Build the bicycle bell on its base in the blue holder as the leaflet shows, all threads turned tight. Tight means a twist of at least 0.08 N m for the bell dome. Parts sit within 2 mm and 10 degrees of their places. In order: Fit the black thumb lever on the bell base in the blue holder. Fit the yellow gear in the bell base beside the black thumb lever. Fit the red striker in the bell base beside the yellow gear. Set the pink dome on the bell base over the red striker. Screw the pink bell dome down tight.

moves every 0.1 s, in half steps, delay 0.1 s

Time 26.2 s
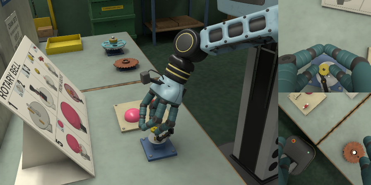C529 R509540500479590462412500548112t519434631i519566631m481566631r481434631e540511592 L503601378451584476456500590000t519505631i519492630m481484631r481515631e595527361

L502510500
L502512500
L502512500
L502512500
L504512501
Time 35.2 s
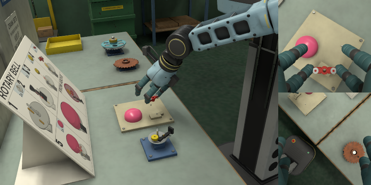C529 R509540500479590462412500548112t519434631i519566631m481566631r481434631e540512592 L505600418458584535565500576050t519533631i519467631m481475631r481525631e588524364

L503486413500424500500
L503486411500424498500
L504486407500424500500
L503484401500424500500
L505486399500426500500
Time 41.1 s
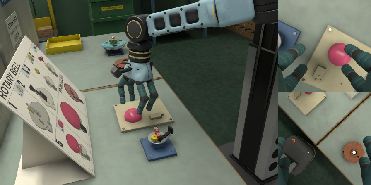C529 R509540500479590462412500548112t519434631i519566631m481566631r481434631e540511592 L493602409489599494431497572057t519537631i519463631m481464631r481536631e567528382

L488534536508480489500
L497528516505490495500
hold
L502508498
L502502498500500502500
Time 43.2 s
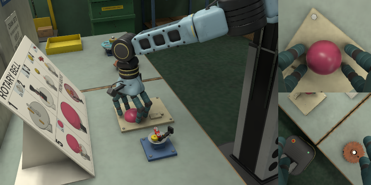C529 R509540500479590462412500548112t519434631i519566631m481566631r481434631e540511592 L490617418500600500421500562057t519537631i519463631m481464631r481536631e560538397

hold
Lt500495500i500505500m500505500r500495500
Lt500495500i500505500m500505500r500495500
Lt500495500i500505500m500505500r500495500
Lt500495500i500505500m500505500r500495500
Lt500499500i500502500m500500499r500500499
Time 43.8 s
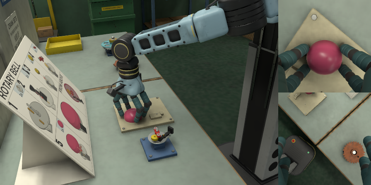C529 R509540500479590462412500548112t519434631i519566631m481566631r481434631e540511592 L490617417500600500421500562043t519529631i519470631m481469631r481530631e560538397

Lt500496499i500507499m500507499r500493499
Lt500492498i500513497m500514497r500486497
Lt500489497i500518495m500519495r500481495
hold
L504488499
L504474499i500515496
L505452497m500516496
L505436493
L511428484
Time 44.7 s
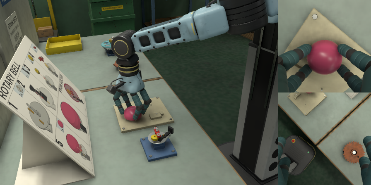C529 R509540500479590462412500548112t519434631i519566631m481566631r481434631e540511592 L490614417500600500421500562037t519526630i519473631m481472631r481528631e560536395

L517432472
L525444458e520464455
L532458441
L542474422
L551484405
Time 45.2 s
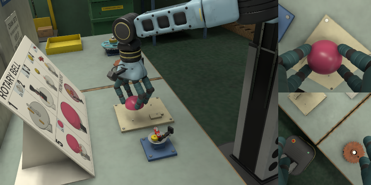C529 R509540500479590462412500548112t519434631i519566631m481566631r481434631e540511592 L493602412499600500421500562037t519526630i519473631m481472631r481528631e564529386

L560490388
L563490381
L559494390
L550498409
L535506437
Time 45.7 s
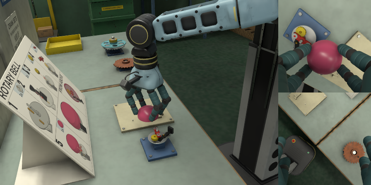C529 R509540500479590462412500547112t519434631i519566631m481566631r481434631e540512592 L504599391499600500421499562037t519526630i519473631m481472631r481528631e577526372

L521514463
L511514484
hold
hold
hold
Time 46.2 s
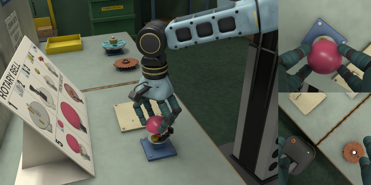C529 R509540500479590462412500548112t519434631i519566631m481566631r481434631e540511592 L508601382500600500421500562037t519526630i519473631m481472631r481528631e581527369

hold
L502500500
L502504500
L502508500
L502510500
L502512500
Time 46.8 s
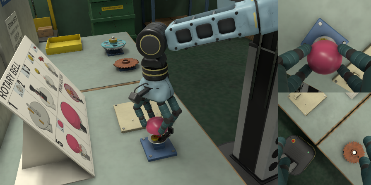C529 R509540500479590462412500548112t519434631i519566631m481566631r481434631e540511592 L508602382500600500421500562037t519526630i519473631m481472631r481528631e581527369

L502512500
L502512500
L502512500
L504512499
L504512499
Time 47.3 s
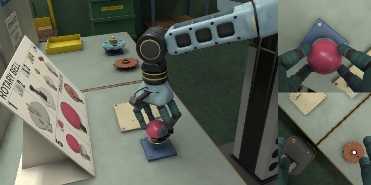C529 R509540500479590462412500548112t519434631i519566631m481566631r481434631e540511592 L508605382500600500421500562037t519526630i519473631m481472631r481528631e581528369

L502510500
L502508500
L502506500
L502504500
L502504500
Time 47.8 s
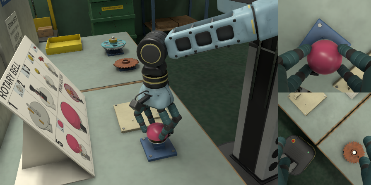C529 R509540500479590462412500548112t519434631i519566631m481566631r481434631e540511592 L508607382500600500421500562037t519526630i519473631m481472631r481528631e581529369

hold
L502502500
hold
hold
L502498500
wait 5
L502500500500518500500i501515496m501516496r501483496
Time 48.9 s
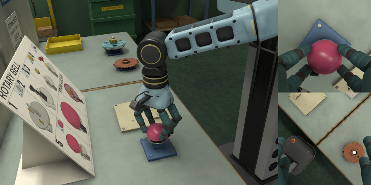C529 R509540500479590462412500548112t519434631i519566631m481566631r481434631e540511592 L508607382500600500421500562036t519526630i519473631m481472631r481528631e581529370

L502500500500540500500i501515496m501516496r501483496
L502500500500570500500i501515495m501516496r501483495
L502500500500592500500i501515495m501516496r501483495
L502500500500606500500i501515495m501516496r501483495
L502500500500608502500i501515496m501516496r501483496
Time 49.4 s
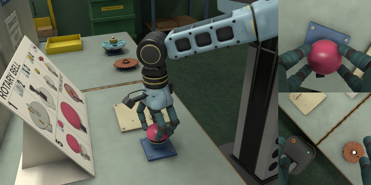C529 R509540500479590462412500548112t519434631i519566631m481566631r481434631e540511592 L508607382500600500450500587036t519526630i519473631m481472631r481528631e580530370

L502500500500598502500i501515496m501516496r501484496
L502500498500580502500i501515496m501516496r501484496
L502500498500552500500i501515496m501516496r501484496
Li501515496m501516496r501484496
Li501515496m501516496r501484496
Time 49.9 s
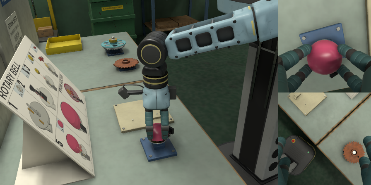C529 R509540500479590462412500548112t519434631i519566631m481566631r481434631e540511592 L508607382500600500505500600036t519526630i519474630m481472631r481528631e581530369

Li501515496m502516496r502484496
Li502515496m502516496r502484496
Li502515496m502516496r502484496
Lt499496499i501507498m501508498r501492498
Lt500499500i500499500m500499500r500499500
Lt500502500i500498500m500498500r500502500
L502498500t500503500i500496500m500496500r500503500
Lt500503500
Li500498500m500498500
Lm500501500r500501500
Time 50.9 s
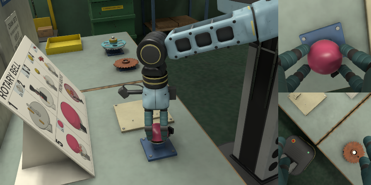C529 R509540500479590462412500548112t519434631i519566631m481566631r481434631e540511592 L508607382500600500507500600044t519530631i519470630m481468631r481531631e581530370

Lm500501500
Lt500501500
Li500499500m500499500
L502498500
L502496500t499501500
L502494500500488500500
L502492500500464500500
L502492500500430500500
L502492500500396500500
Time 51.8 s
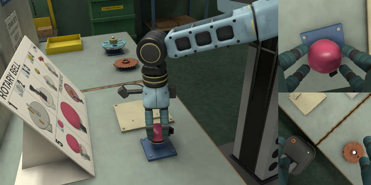C529 R509540500479590462412500548112t519434631i519566631m481566631r481434631e540511592 L508606382500600500497500600046t518531631i519469630m481468631r481532631e581530370

L502494498500372500500
L504496499500360500500e500494500
L504498501500356500500
L502498500500354500500
L502498500500354500500i500499501
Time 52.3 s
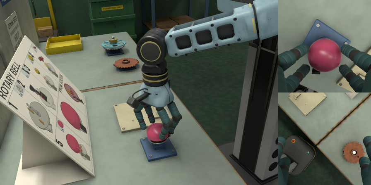C529 R509540500479590462412500548112t519434631i519566631m481566631r481434631e540511592 L508606382500600500421500561046t518531631i519469630m481468631r481532631e581529369

L502498500500354500500
L502500500500354500500
L502500500500352500500
L502500500500352500500
L502498500502352500500e496496501
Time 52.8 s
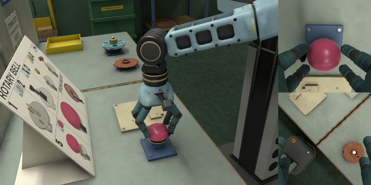C529 R509540500479590462412500548112t519434631i519566631m481566631r481434631e540511592 L508606382500600500406500465047t518531631i519468631m481468631r481532631e581529369

L502498500502354500500
L502498500500354500500
L502500500500354498500
L502500500500354498500
L502502500500364500500
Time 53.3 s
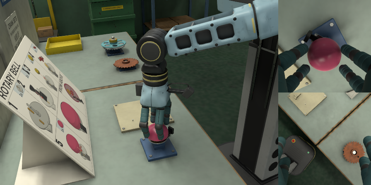C529 R509540500479590462412500548112t519434631i519566631m481566631r481434631e540511592 L508606382500600500480500402047t518531631i519468631m481468631r481532631e581529369

L502502500500384500500
L504504501500416500500
L504502499502450500500
hold
hold
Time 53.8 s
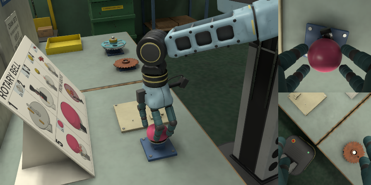C529 R509540500479590462412500548112t519434631i519566631m481566631r481434631e540511592 L508606382500600500544500410047t518531631i519468631m481468631r481532631e581530369

L502500500500498500500
hold
hold
Lt500496501i500505500m500505501r500495501
hold
Lt500495500i500505499r500495500
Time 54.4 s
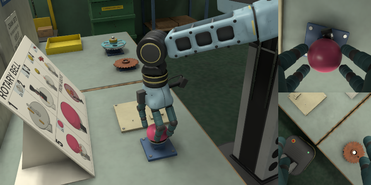C529 R509540500479590462412500548112t519434631i519566631m481566631r481434631e540511592 L508606382500600500545500411046t518531631i519469631m481469631r481531631e581530369

Lt501500500i500502500m500505500r500494500
Lt500501500i500501500m500501500r500497500
Lt500496499i500506499m500506499r500494499
Lt500492498i500511497m500511497r500490497
hold
L502498500500504500500
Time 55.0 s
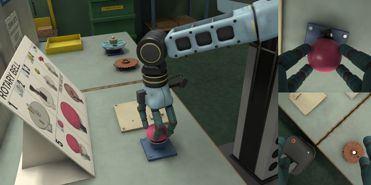C529 R509540500479590462412500548112t519434631i519566631m481566631r481434631e540511592 L508606382500600500545500411038t519527631i519473631m481474631r481526631e581530369

L502498500500528500500i500509498r500491498
L502498500500558500500
L502500500500596502500m500508498
L502500500500628502500
L502500500500648502500t499493499i500511498m500510498r500489497
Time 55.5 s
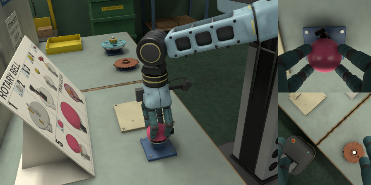C529 R509540500479590462412500548112t519434631i519566631m481566631r481434631e540511592 L508606382500600500513500401037t519527630i519473631m481475631r481525631e581530369

L502498500500658500500i500512497m500512497r500487496e495494503
L502498498500660500500t500492499i500513497
L502498498500660500500
L502500500500662502500m500513497r500488497
L502500500500662502500
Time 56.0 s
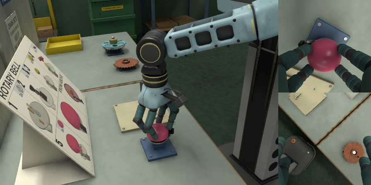C529 R509540500479590462412500548112t519434631i519566631m481566631r481434631e540511592 L508606382500600500419501441036t519526631i519473631m481475631r481524630e581529370

L502500500500662502500
L502500498500660502500
L502500498500660502500
L502500498500662502500
L502500498500662502500
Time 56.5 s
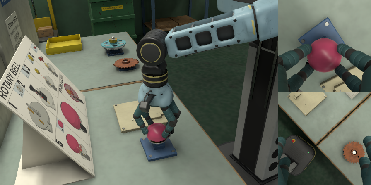C529 R509540500479590462412500548112t519434631i519566631m481566631r481434631e540511592 L508606382500600500411500547036t519525631i519474631m481475631r481524630e581530369

L500500498500662502500e496494501
L500500498500662502500
L500500500500662500500
L500500500500662500500
L500500500500660502500
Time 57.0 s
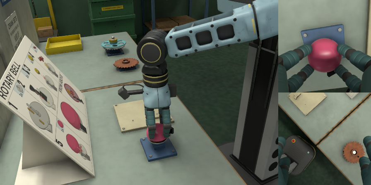C529 R509540500479590462412500548112t519434631i519566631m481566631r481434631e540511592 L509606382500600500503500600035t519525631i519474631m481475631r481524631e581529369

L502500500500660502500
L502500500500658502500
L502500500500640502500
L500500500500614500500
L500500500500574500500
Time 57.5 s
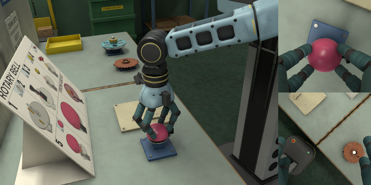C529 R509540500479590462412500548112t519434631i519566631m481566631r481434631e540511592 L509606382500600500588500547035t519526631i519474631m481475631r481525631e581530369

hold
hold
L502500500
hold
hold
L502498500t499496499i500506499m500506499r500494499
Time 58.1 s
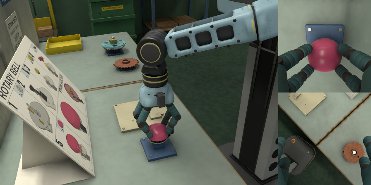C529 R509540500479590462412500548112t519434631i519566631m481566631r481434631e540511592 L508606382500600500597500524036t519526631i519474631m481475631r481525631e581530369

Lt500501500i500501500m500501500r500501500
L502496500t500502500i500498500m500498500r500502500
L502494500500496500500t500504500i500496500m500496500r500504500
L502494500500472500500i500496500m500496500
L502496500500442500500
L502498500500404500500m500497500r500502500e498494502
L502498500500372500500
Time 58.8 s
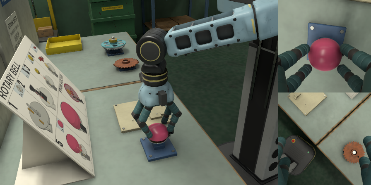C529 R509540500479590462412500548112t519434631i519566631m481566631r481434631e540512592 L508605382500600500591500541044t519530631i519470631m481471631r481529631e581529369

L502498500500352500500t499501500
L502498500500342500500i500499500r500501500
L502500500500340500500r500501500
L502500498500340500500
L502498498500340500500
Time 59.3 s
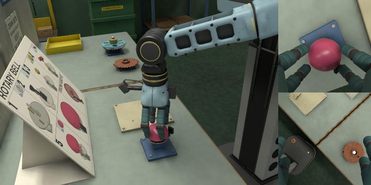C529 R509540500479590462412500548112t519434631i519566631m481566631r481434631e540512592 L508606382500600500513500599045t518531631i519469631m481469631r481530631e581529369

L502498500500338500500
L504498501500338500500e496496501
L504500501500338500500
L502500500500338500500
L502498500500338500500
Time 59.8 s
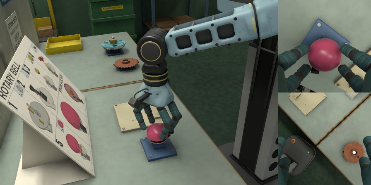C529 R509540500479590462412500548112t519434631i519566631m481566631r481434631e540511592 L508605382500600500417500556046t518531631i519469631m481469631r481531631e581529369

L502498500500338498500
L502498500500340498500
L502500500500340498500
L502500500500340500500
L502500500500338500500
